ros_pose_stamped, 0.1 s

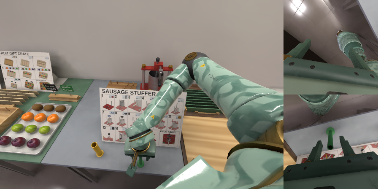R 267 -120 91, 0 0 -100, 56 83 0, 50. L 301 443 342, 1 0 -100, 0 -100 0, 110. Base. Camera 116 -41 626, 63 -36 -69, -49 -87 0
right_pose: {position: {x: 0.2673, y: -0.1200, z: 0.0911}, orientation: {x: 0.294, y: 0.956, z: 0.000, w: 0.001}}
right_gripper: {position: 0.0504}
left_pose: {position: {x: 0.3008, y: 0.4428, z: 0.3423}, orientation: {x: 1.000, y: 0.000, z: 0.003, w: 0.002}}
left_gripper: {position: 0.1100}
base: {forward: 0.0000, left: 0.0000, turn_left: 0.000}

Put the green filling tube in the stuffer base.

right_pose: {position: {x: 0.2676, y: -0.1199, z: 0.0918}, orientation: {x: 0.294, y: 0.956, z: 0.000, w: 0.002}}
right_gripper: {position: 0.0104}
left_pose: {position: {x: 0.3009, y: 0.4427, z: 0.3423}, orientation: {x: 1.000, y: 0.000, z: 0.003, w: 0.002}}
base: {forward: -0.0001, left: 0.0000, turn_left: 0.000}
